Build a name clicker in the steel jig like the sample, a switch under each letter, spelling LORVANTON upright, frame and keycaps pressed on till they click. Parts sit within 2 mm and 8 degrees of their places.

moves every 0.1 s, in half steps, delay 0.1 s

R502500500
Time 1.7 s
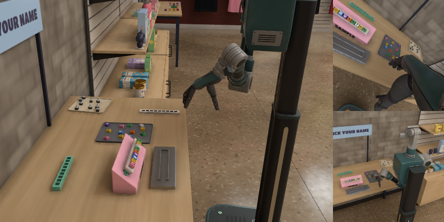C525 R534630549500600499401500516096t515488623i521606624m504606625r487607622l472604602e582627612

Rm500498500
Ri498500500m500481499r500489501l500498501
Ri496500500m500456485r500458494l502476507
Ri495500500m502445462r502437467l506446496
Rm502459456r503450448l507439468
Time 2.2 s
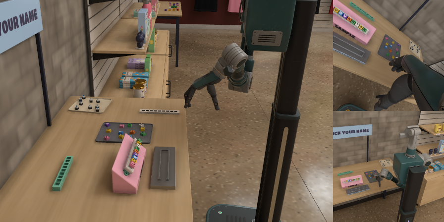C525 R534630549500600499401500516092t515488623i519605624m504583622r487590622l472597606e582627612

Ri498500500m502483469l505462455
Rl501489465
Rm500499494l500500486
Ri500499500m500500496r500501495l500501494
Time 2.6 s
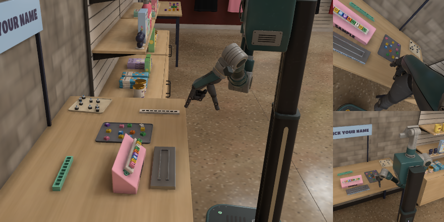C525 R534630549500600499401500516072t515488623i516605624m506544578r490540571l479538566e582627612

Rt500506501i500494501
R500498500t500511501i500489501e486498502
Rt500512501i500486498r500500499e482498505
R500498500t500511499i500486492
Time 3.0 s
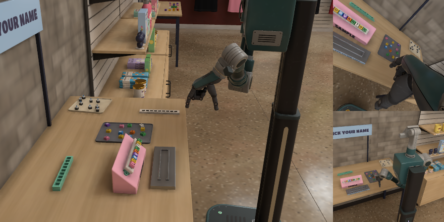C525 R534630549500600499401500516062t515494624i516598625m506544575r490541567l478539560e581627612

Rt500510493i500487484
Rt500512485i500489485
Rt501511484i501490491
Rt501510489i502490498
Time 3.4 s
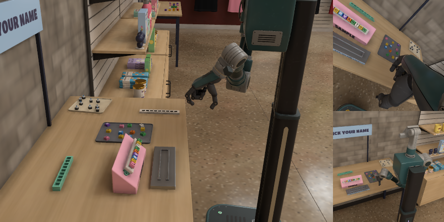C525 R534630549500600499401500516037t516509618i516579610m506544575r490540566l478539560e580627613

R502504500t501512495i501495500
R502518500t500508499i500498500e500518500
R502536500t500504499i501494498m500500499r500500499l500500499e500536500
R500550500t500497500i500498500m500500499r500499500e500548500
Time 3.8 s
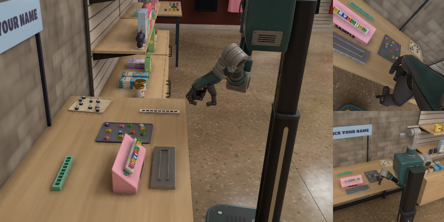C525 R534631549500600499401500516020t517523607i517571608m506544575r490540566l478539560e580628613

R500552500t501500500m501500500r500499500e502548502
R502550500t500501500i500498500m500500501r499500500e502546502
R502536500t501511497i502490496m500500498r500501498l501501498e498544496
R502518498t500501500i500499500m499500500r500501500l501500501e496526494
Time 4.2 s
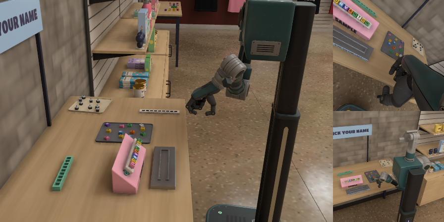C525 R534642549500600499401500516018t517523607i517568608m506544574r490540566l478539559e580637613

R500504498t500500501i499504501
Rt500497501m500500501r500500501
Rt500499500
hold
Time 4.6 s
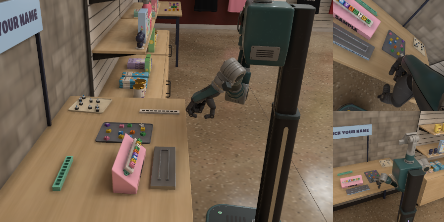C525 R534644549500600499401500516015t517526607i517568607m506544574r490541566l479539560e580640612

hold
B500500502
B500500507
B501499516
B502499526
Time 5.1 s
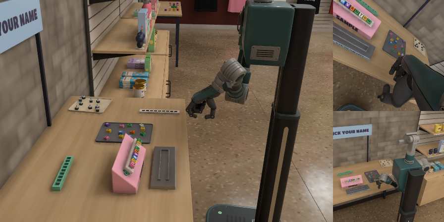C525 R534644548500600499401500515016t517525606i517569607m506544574r490540566l479539560e580640612

B503499536
B503499544
B504498553
B504498560
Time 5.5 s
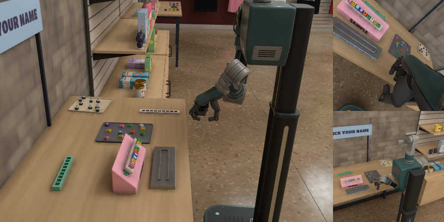C525 R537644542500600499400500505016t517525606i517569607m506544574r490540566l479539560e577640611

B505498567
B505498573
B506498579
B506498583
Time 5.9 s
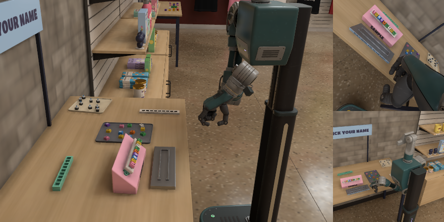C525 R545644532500600499401500486016t517525606i517569607m506544574r490540566l479539560e571640607

B506498586
B506498588
B507498590
B507497590
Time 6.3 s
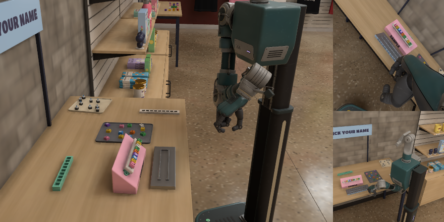C525 R558644521500600499407500463016t517525606i517569607m506544574r490540566l479539560e565640600

B507497589
B506497586
B506498583
B505498580
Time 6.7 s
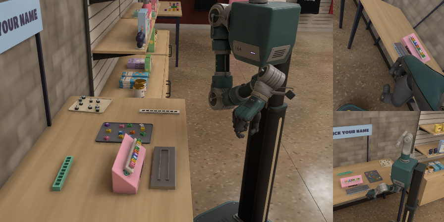C525 R573644513501600500419500441016t517525606i517569607m506544574r490540566l479539560e561640592

B505498575
B505498569
B505498562
B504499555
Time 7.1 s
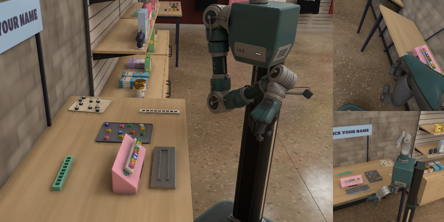C525 R587644510501600500433500426016t517525606i517569607m506544574r490540566l479539560e559640584

B503499547
R501500502 B503499538
B502499529
B501499519
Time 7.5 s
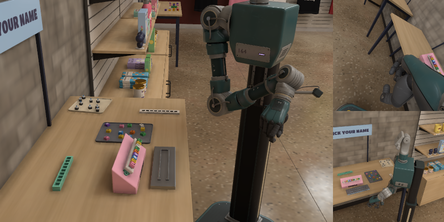C525 R595644509501600500443500418016t517525606i517569607m506544574r490540566l479539560e558640579

B500500510
hold
hold
hold
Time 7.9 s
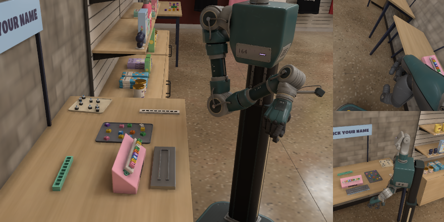C525 R597644510501600500445500417016t517525606i517569607m506544574r490540566l479539560e558640578

hold
E489500
E466500
E432500
E397500
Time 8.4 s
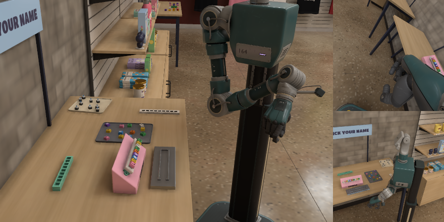C525 R597644510501600500445500417016t517525606i517569607m506544574r490540566l479539560e558640578

E369500
E352500
E350500
E362500
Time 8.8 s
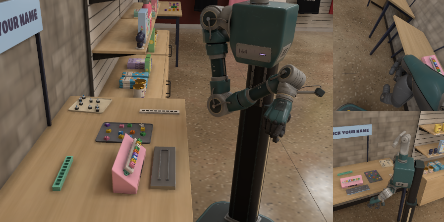C525 R597644510501600500445500417016t517525606i517569607m506544574r490540566l479539560e558640578

E387500
E423500
hold
hold
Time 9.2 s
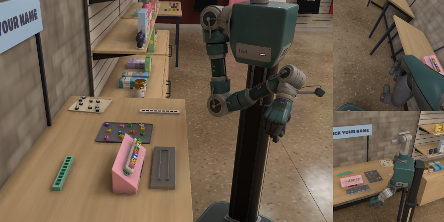C525 R597644510501600500445500417016t517525606i517569607m506544574r490540566l479539560e558640578

hold
hold
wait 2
R496500500
R470500499500504500500
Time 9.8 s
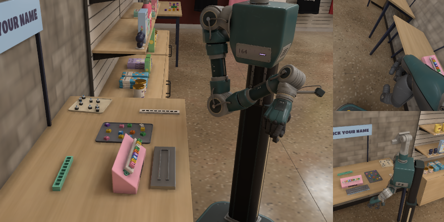C525 R597644510501600500445500417016t517525606i517569607m506544574r490540566l479539560e558640578

R438498495500510500500
R402498493500516500500
R380498490500518500500
R368498489500520500500
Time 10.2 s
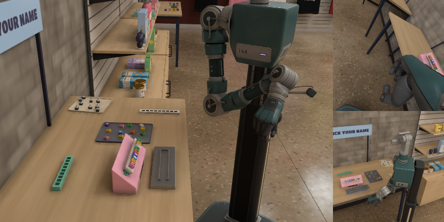C525 R586644509501600500440500420016t517525606i517569607m506544574r490540566l479539560e553641579

R368496489500520502500e433500513
R368496489500520502500e433498511
R370498490500520502500e435496513
R370500490500520502500e439494513
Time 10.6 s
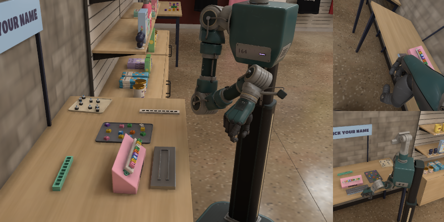C525 R560643506501600500430500429016t517525606i517569607m506544574r490540566l479539560e540642582

R370498490500520502500e429488509
R370498490500522502500e432486507
R368498488500522500500e440486507
R370500488500520500500
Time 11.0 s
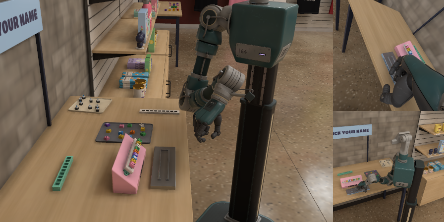C525 R533643504501600500420500439016t517525606i517569607m506544574r490540566l479539560e527640584

R370498490498520502500e464490504
R372500490498520502500e468490502
R372500490500520502500e462486496
R370500490500520502500e456480492
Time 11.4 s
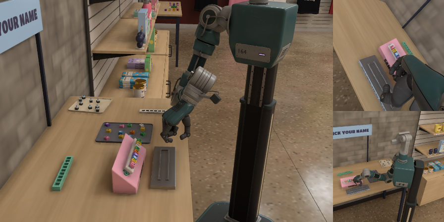C525 R507644502501600500413501451016t517525606i517569607m506544574r490540566l479539560e519638585

R368500489500522502500e457478488
R370502490500522502500e457476486
R370502490500520502500
R372502490498520502500
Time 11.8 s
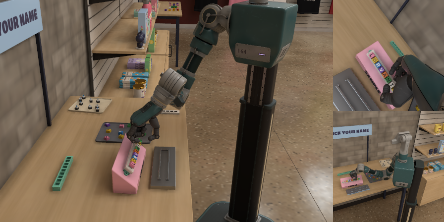C525 R480644499501600500407501464016t517525606i517569607m506544574r490540566l479539560e510633583

R370502490498520502500
R372504490500520502500
R370506490500520502500
R370510490500520502500
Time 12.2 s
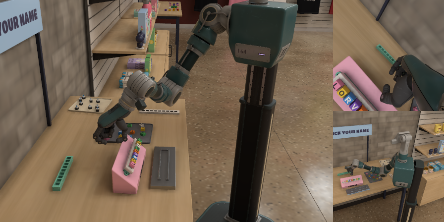C525 R454645497501600500403501477016t517525606i517569607m506544574r490540566l479539560e502627577

R372512490500520502500
R382514492500520502500
R396516493498518504500
R424522494498512504500
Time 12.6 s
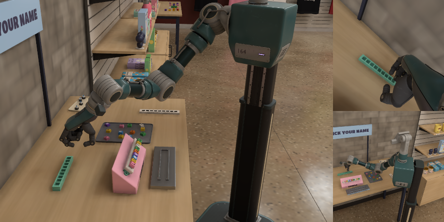C525 R428648495501600500400501491016t517525606i517569607m506544574r490540566l479539560e494617568

R452524496500508504500
R478516499
hold
hold
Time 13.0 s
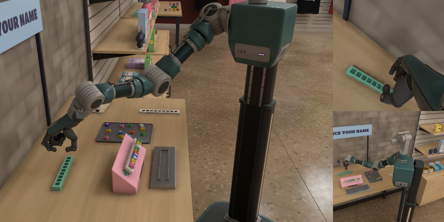C525 R416652494500600500400500497016t517525606i517569607m506544574r490540566l479539560e491611562

hold
R504500500500500500500
hold
hold
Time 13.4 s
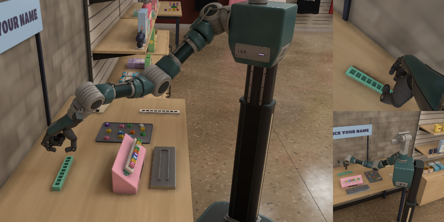C525 R416652494500600500400500497016t517525606i517569607m506544574r490540566l479539560e491611562

R504530494
R504562490500498500500
R506572490
R504550494
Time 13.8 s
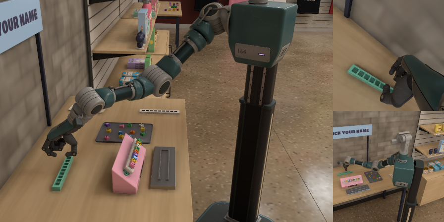C525 R416659493501600500400501497016t517525606i517569607m506544574r490540566l479539560e492611561

R504526496
hold
hold
hold
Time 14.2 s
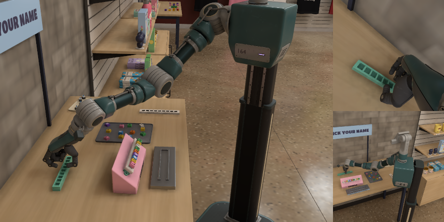C525 R417666491500600500400500496016t517525606i517569607m506544574r490540566l479539560e493611559

hold
hold
R506496502
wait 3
R502510502
